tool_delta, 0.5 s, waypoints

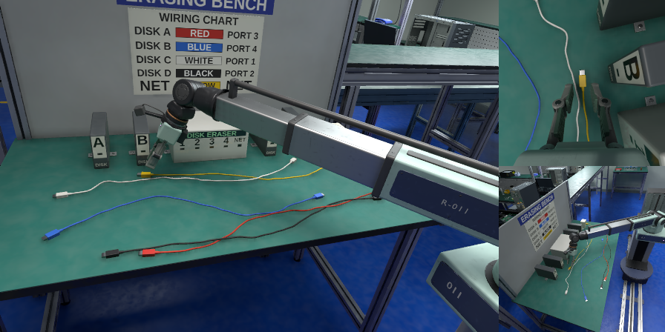R -228 507 860, -45 89 -7, -14 0 99, 30. Base. Camera 1364, 5 50 86, 100 -10 0

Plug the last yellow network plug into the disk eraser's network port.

R493501535501501499500 B500500500
